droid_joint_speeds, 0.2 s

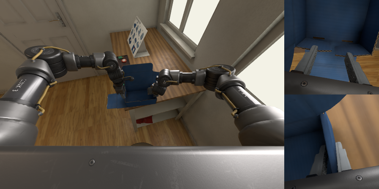R joints 73 17 -101 94 -61 -45 152, 573 -89 838, 50 6 -86, 12 -99 0, 17. L joints 85 21 -105 91 -69 -4 71, 527 138 880, 1 -9 -100, -100 -2 -1, 55. Torso joints 785. Base. Head 0 56. Camera 119 0 1469, 56 0 -83, 0 -100 0

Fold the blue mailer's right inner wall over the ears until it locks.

[0.01, -0.02, 0.01, -0.02, -0.03, 0.04, 0.01, 0.92, 0.00, 0.01, 0.00, 0.01, 0.01, 0.00, -0.01, 0.49, 0.000, 0.000, 0.000, 0.00, 0.00, 0.00]
